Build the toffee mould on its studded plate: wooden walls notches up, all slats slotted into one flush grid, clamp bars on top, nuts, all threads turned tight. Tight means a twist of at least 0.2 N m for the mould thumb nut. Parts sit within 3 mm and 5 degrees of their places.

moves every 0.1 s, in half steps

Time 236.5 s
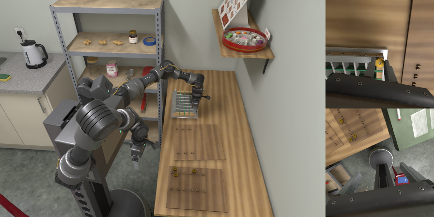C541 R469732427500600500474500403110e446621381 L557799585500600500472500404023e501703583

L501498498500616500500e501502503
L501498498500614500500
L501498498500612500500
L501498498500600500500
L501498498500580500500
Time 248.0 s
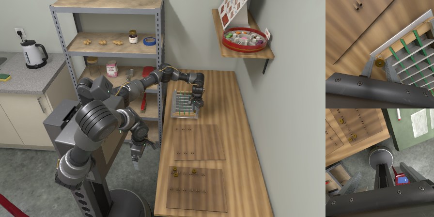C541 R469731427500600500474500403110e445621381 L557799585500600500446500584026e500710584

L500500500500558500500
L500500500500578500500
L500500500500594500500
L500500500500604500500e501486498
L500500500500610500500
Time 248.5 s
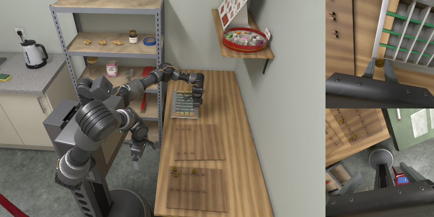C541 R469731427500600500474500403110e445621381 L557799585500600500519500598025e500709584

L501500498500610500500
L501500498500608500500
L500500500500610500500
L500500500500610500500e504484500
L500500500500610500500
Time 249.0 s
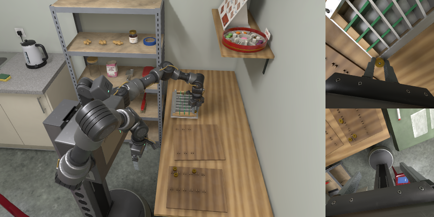C541 R469732427500600500474500403110e446621381 L557799585500600500592500540025e501706583

L500500500500610500500
L500500500500608500500
L500500500500608500500
L500500500500610500500
L500500500500610500500e500504500
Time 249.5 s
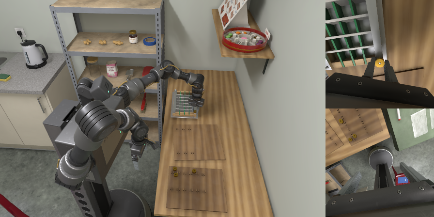C541 R469731427500600500474500403110e445621381 L557799585500600500585500448025e501703583

L501500498500610500500
L501500498500610500500
L501500498500608500500e503498499
L500500500500594500500
L500500500500578500500e500506504
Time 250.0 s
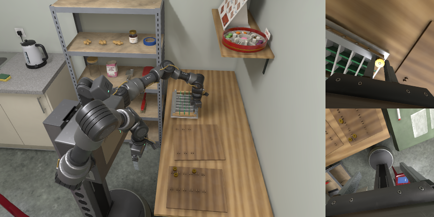C541 R469731427500600500474500403110e446621381 L557799585500600500513500401025e501703583

L500500500500556500500
L500500500500540500500
L501500498500530500500
L501500498500528500500
L501500498500522500500
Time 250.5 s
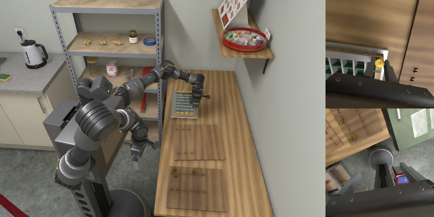C541 R469731427500600500474500403110e445621381 L557799585500600500480500402025e501704583

L501500498500514500500
L500500500500510500500
L500500500500510500500
L498498499500510500500
L498498499500510500500
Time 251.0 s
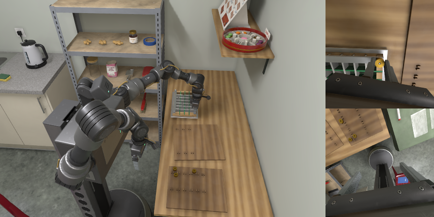C541 R469731427500600500474500403110e445621381 L557799585500600500471500404025e501703583

L500498500500510500500
L500500500500510500500e501508503
L500500500500510500500e499510502
L500500500500510500500
L500500500500510500500
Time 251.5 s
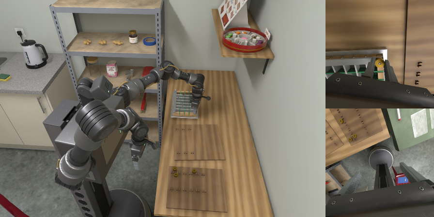C541 R469731427500600500474500403110e445621381 L557799585500600500463500407025e501704583

L500500500500510500500
L498500499500516500500
L500500500500524500500
L500500500500528500500
L501500498500528500500
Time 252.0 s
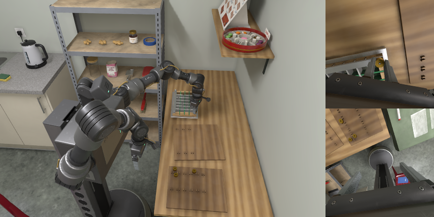C541 R469731427500600500474500403110e445621381 L557799585500600500447500415023e501704583

L500500500500528500500
L500500500500528500500
L500500500500530500500e499506502
L500498500500528500500
L500500500500492500500e501496498
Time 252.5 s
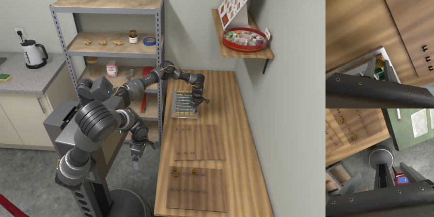C541 R469731427500600500474500403110e445622380 L557799585500600500430500429023e501704583

hold
hold
hold
hold
L500500500500514500500
L500500500500528500500e499508502
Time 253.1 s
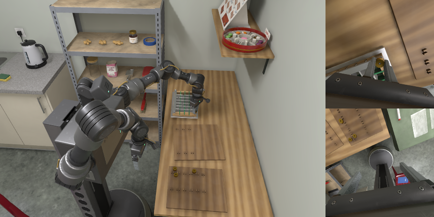C541 R469731427500600500474500403110e445621381 L557799585500600500434500425023e502703583

L500500500500536500500
L500500500500536500500
L500500500500524500500
hold
hold
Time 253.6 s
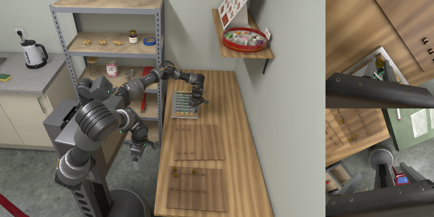C541 R469731427500600500474500403110e445621381 L557799585500600500419500441023e501704583

L500500500498504499513
hold
hold
hold
L500496500
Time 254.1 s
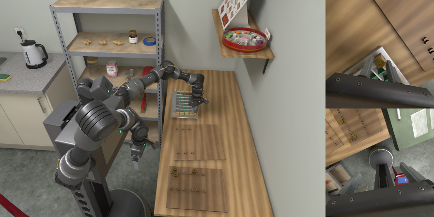C541 R469731427500600500474500403110e445621381 L557799585500600500418500442036e501704583

L500476500
L499452497
L496434479500498500500
L492434455
L486454422502494501500
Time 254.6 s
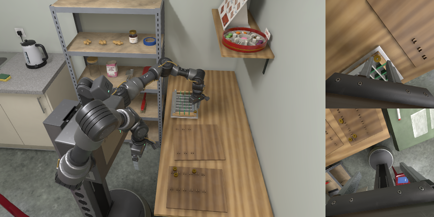C541 R469731427500600500474500403110e445621381 L557787581500600499419500442036e499699585

L481478398502492501500
L478496384500490500500
L476502383500490500500
L472506383499488502500e523492477
L472504383499488502500
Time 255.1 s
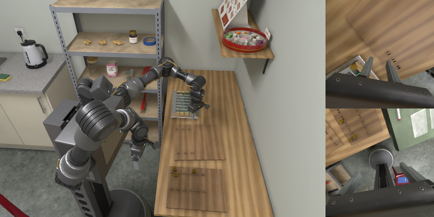C541 R469731427500600500474500403110e445621381 L551785553501600501424501435036e502697582

L470504382499486502500e535482460
L467504383500486500500e540484452
L465506386500486500500
L465506386497486501500
L463506387497484501500
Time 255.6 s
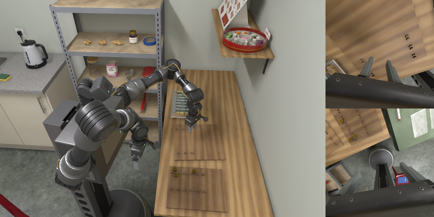C541 R469731427500600500474500403110e445621381 L543786523500600501433501426036e512695570

L462504389500484500500
L460504388500486500500e545498420
L460504388499486502500e543496416
L457504388499486502500
L454504389500488500500
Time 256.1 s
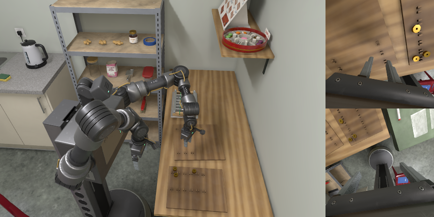C541 R469731427500600500474500403110e445621381 L533788495500600500443500418036e523695549

L453504391498490499500e530488395
L452504392498490499500e524482386
L452504392500490500500e519490386
L451506394e514508387
L456514406499496502500e507514402
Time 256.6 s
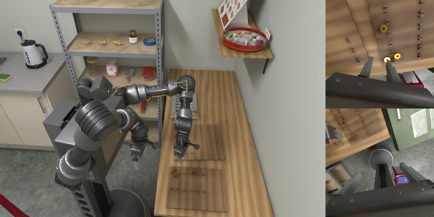C541 R469731427500600500474500403110e446621381 L521789467500600501450501414036e530694521

L463520422
L473524447
L483526466
L490524485
L497516493
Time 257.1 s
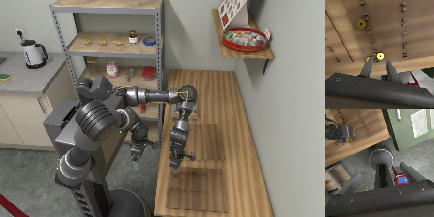C541 R469731427500600500474500403110e445621381 L515795454500600500450500413036e530699506

L499508497
L500502500
hold
hold
hold
L497518501
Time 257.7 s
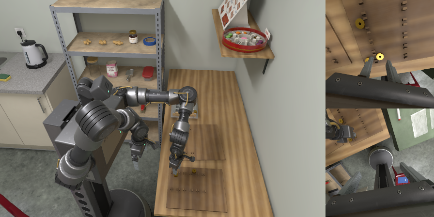C541 R469731427500600500474500403110e445621381 L515796454500600500450500413036e530700506

L496536500
L496546500
L498542499
L499532502
L499520502
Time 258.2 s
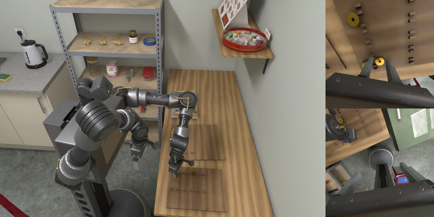C541 R469731427500600500474500403110e445621381 L514806454500600500450500413036e530708505

hold
hold
hold
L501500498500498500464
hold
hold
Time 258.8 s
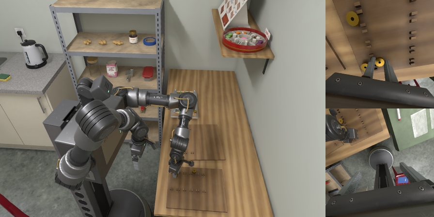C541 R469731427500600500474500403110e445621381 L515807454500600500451500413025e530709505

hold
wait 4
L499486502
L499460502
L505432508500496500500
L513414522500490500500e499430530
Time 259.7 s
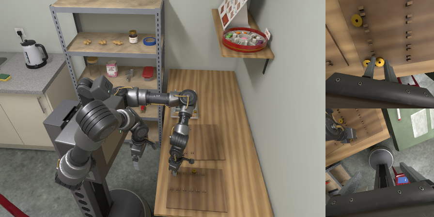C541 R469732427500600500474500403110e445621381 L515799454500600500452500412024e530703506

L527422549500476500500
L543446584500458500500
L553472611499446502500
L553490622497444501500
L546498625497442501500e474500634
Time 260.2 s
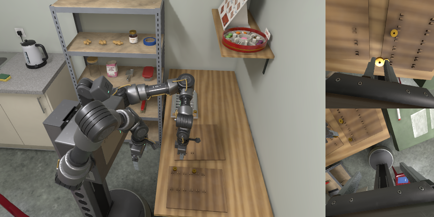C541 R469731427500600500474500403110e445622380 L525787476500600499486499401024e528694532

L537502625497442501500e464500630
L533500624496442500500
L527500626493442500500
L522500632491442499500
L514500629489442498500
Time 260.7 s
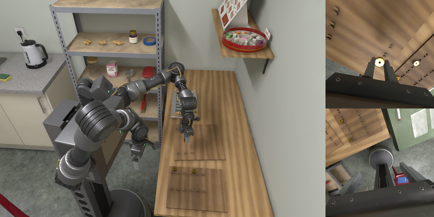C541 R469732427500600500474500403110e445621381 L532787505501600494532494405024e514697567

L507498630488442497500
L501498627486442496500
L495498630487442495500
L489500628487442495500
L483500627488442493500
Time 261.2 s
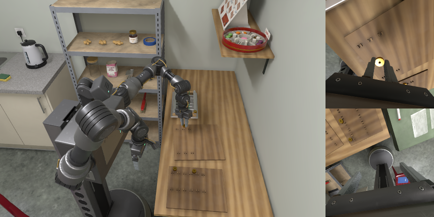C541 R469731427500600500474500403110e445621381 L532787541511598484577481439024e485703595

L476500626490442494500
L469500626497444501500
L460500623508446514500
L459504608516452524500
L461508589519460527500
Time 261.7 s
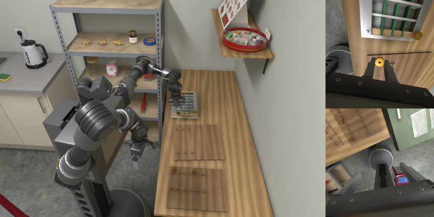C541 R469731427500600500474500403110e445621381 L523788573513599491597486482024e462707605

L466512568515468525500
L475516550510476518500
L482518534507484509500
L490516517
L497512505500498500500
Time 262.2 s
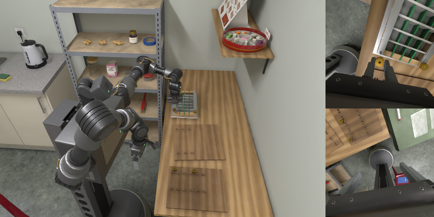C541 R469731427500600500474500403110e445621381 L517792585501600500600499501024e463707605

hold
hold
hold
hold
L499498502
L499500506
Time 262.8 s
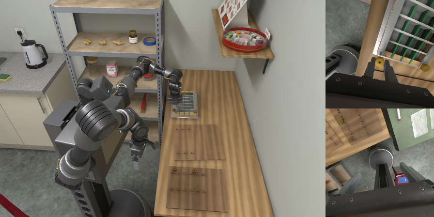C541 R469731427500600500474500403110e445621381 L517792585500600499600500501024e463707605

L498500511
L500502512
L500502512
L500502512502500501500
L500500512
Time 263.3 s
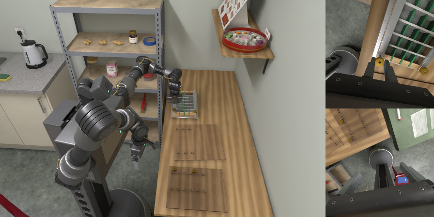C541 R469731427500600500474500403110e445621381 L517793588500600500600500501024e462707605

L500500507
L501502503
L500504500
L499506497
L499508497
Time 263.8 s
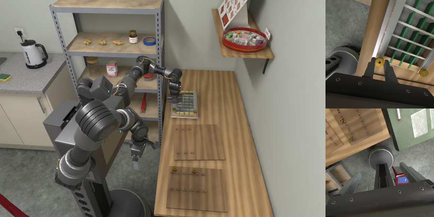C541 R469731427500600500474500403110e445621381 L517794589500600500600500501024e463707605

L498510499
L499510502
L500508500
L500506500
hold
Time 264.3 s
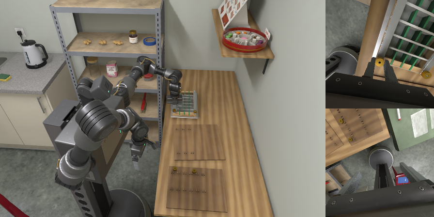C541 R469731427500600500474500403110e445621381 L517796589500600500600500501024e463708605

hold
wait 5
L500500500500500500510
hold
hold
hold
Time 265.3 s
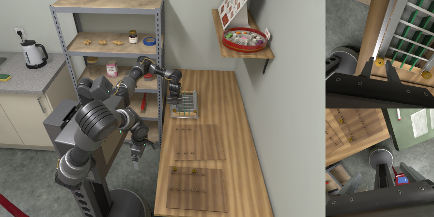C541 R469731427500600500474500403110e445621381 L517796589500600500600500501034e463708605

hold
L499500497
L499502497
L501506498
L500506500
L500504500
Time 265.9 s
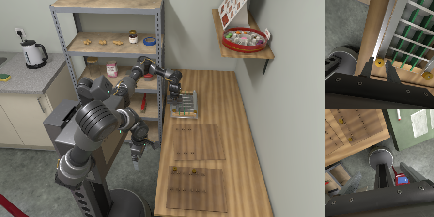C541 R469731427500600500474500403110e445621381 L517797589500600500600500501034e463708605

L498502499
hold
hold
L500500500500514500465
L500500500500532500500
L500500500500556500500
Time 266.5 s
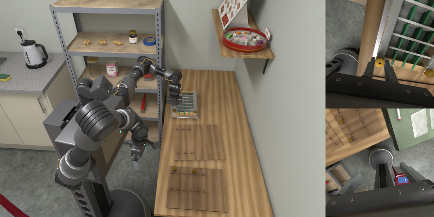C541 R469731427500600500474500403110e445621381 L517798588500600500600500491025e464708605

L500500500500576500500
L500500500500592500500
L500500500500600500500
L500500500500604500500
L500500500500606500500
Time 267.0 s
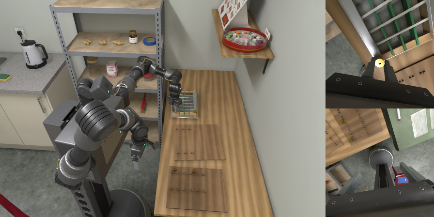C541 R469731427500600500474500403110e445621381 L517798588500600500564500423025e464707605

L500500500500606500500
L500500500500606500500
L500500500500606500500
L500500500500606500500
L500500500500606500500
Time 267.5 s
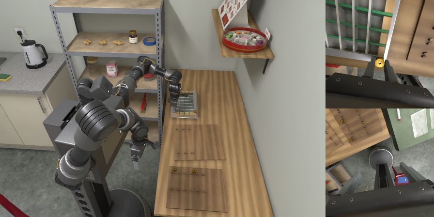C541 R469731427500600500474500403110e445621381 L517798589500600500476500403025e464707605

L500500500500606500500
L500500500500606500500
L500500500500606500500
L500500500500606500500
L500500500500602500500
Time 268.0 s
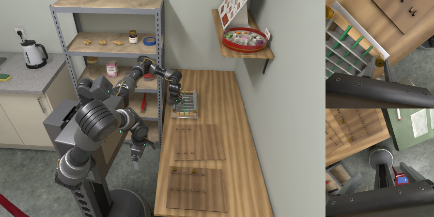C541 R469731427500600500474500403110e445621381 L517798589500600500411500454025e464707605

L500500500500590500500
L500500500500574500500
L500500500500544500500
hold
hold
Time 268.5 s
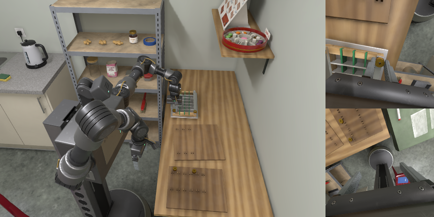C541 R469731427500600500474500403110e445621381 L517798589500600500401500513025e464707605

L498500499500500500500
L498500499500496500510
L498500499500478500508
L500500500500454500500
L501500498500424500500
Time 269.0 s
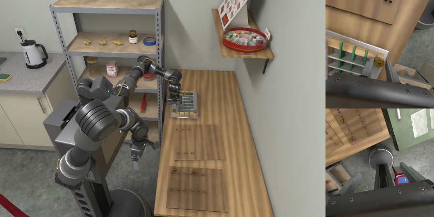C541 R469731427500600500474500403110e445621381 L517798589500600500400500498033e464707605

L501500498500400500500
L500500500500388500500
L500500500500384500500
L500500500500386500500
L500498500500386500500
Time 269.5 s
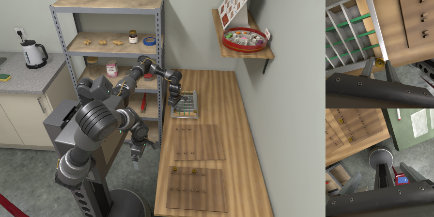C541 R469731427500600500474500403110e445621381 L517798589500600500452500412033e464707605

L500498500500384500500
L498500499500386500500
L498500499500386500500
L500500500500386500500
L500500500500384500500
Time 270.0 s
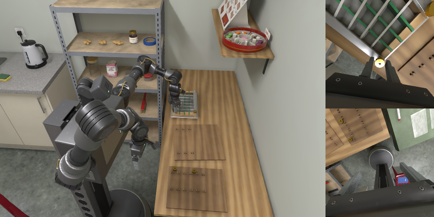C541 R469731427500600500474500403110e445621381 L517798589500600500549500413033e464706605

L500500500500384500500
L498498499500386500500
L500498500500386500500
L500500500500386500500
L500500500500384500500
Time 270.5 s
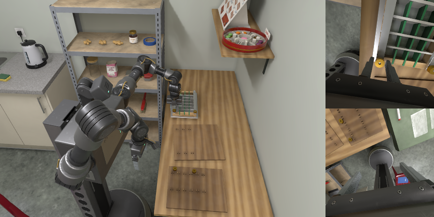C541 R469731427500600500474500403110e445621381 L517798589500600500600500496033e464706605

L498500499500384500500
L500498500500386500500
L500500500499384502500
L500500500499384502500
L499500497500384500500
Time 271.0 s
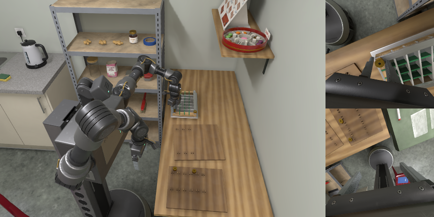C541 R469731427500600500474500403110e445621381 L517798589500600500556500583033e464706605

L501498498500386500500
L500498500500386500500
L500500500500384500500
L498500499500386500500
L500500500500388500500e500504500
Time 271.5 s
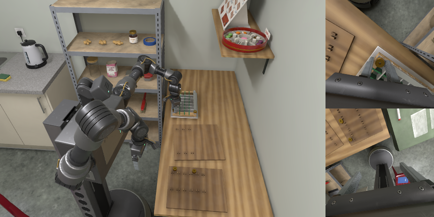C541 R469731427500600500474500403110e445621381 L517798588500600500460500591033e464706605

L500500500500400500500
L500500500500420500500
L498498499500454500500
hold
hold
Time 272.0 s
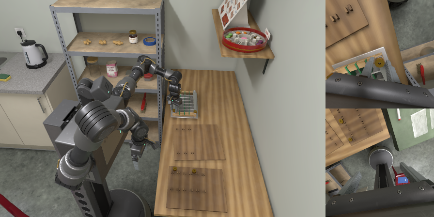C541 R469731427500600500474500403110e445622380 L517798588500600500422500563033e464706605

hold
L500500500500516500467
L500500500500536500500
L501500498500562500500
L501500498500586500500
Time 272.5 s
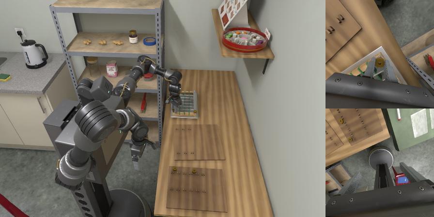C541 R469731427500600500474500403110e445622380 L517798588500600500445500583024e464706605

L500500500500604500500
L500500500500612500500
L500500500500618500500
L500500500500618500500
L500500500500618500500
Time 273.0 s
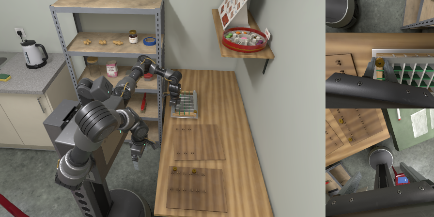C541 R469731427500600500474500403110e445622380 L517798589500600500541500591024e464706605

L500500500500618500500
L500500500500618500500
L500500500500618500500
L501500498500618500500
L501500498500618500500
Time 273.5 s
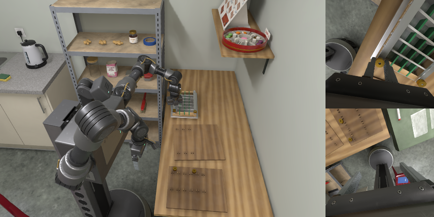C541 R469731427500600500474500403110e445622380 L517798589500600500599500511024e464706605

L501500498500618500500
L500500500500618500500
L498500499500618500500
L498500499500618500500
L498500499500618500500
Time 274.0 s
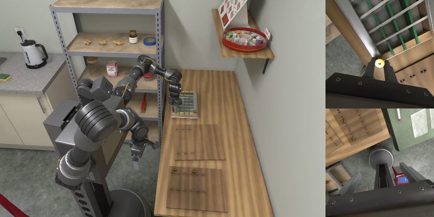C541 R469731427500600500474500403110e445622380 L517798589500600500560500420024e464706605

L498500499500618500500
L500500500500618500500
L500500500500618500500
L500500500500618500500
L500500500500618500500
